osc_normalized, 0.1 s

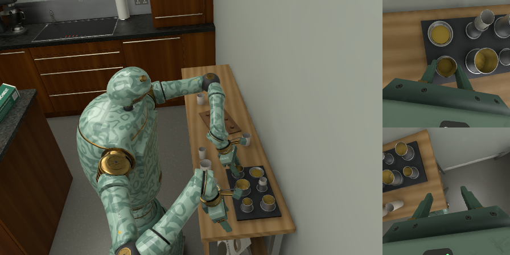R 459 -300 160, 35 6 -93, 15 -99 0, 69. L 507 36 51, 44 -8 -90, -17 -99 0, 44. Base. Camera 453 -898 1028, -12 78 -62, 99 10 -6

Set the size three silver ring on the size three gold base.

[-0.002, -0.002, -0.003, 0.000, 0.000, 0.000, 0.10, 0.001, 0.002, -0.003, 0.000, 0.000, 0.000, -0.28, 0.000, 0.000, 0.000]
